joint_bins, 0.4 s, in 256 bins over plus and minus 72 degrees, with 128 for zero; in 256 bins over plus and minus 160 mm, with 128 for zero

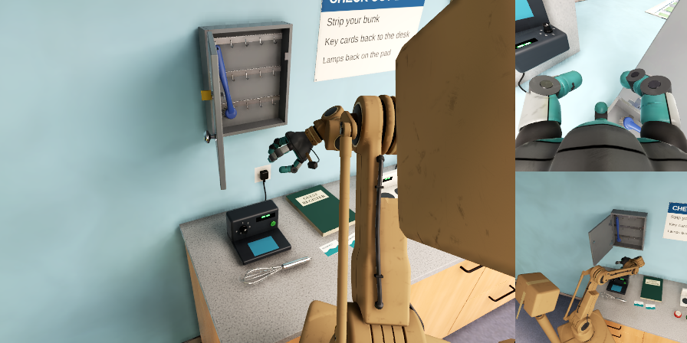R joints 73 36 119 55 97 -83, 369 -506 397, 74 35 -58, 60 5 80, 59, tips 0 -40 120, 34 20 120, -35 20 120. Torso joints 297. Camera 112 347 919, 30 -79 -54, -93 -36 0

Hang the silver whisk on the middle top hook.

128 124 137 114 126 196 114 128 128 128 128 128 128 128 128 128 128
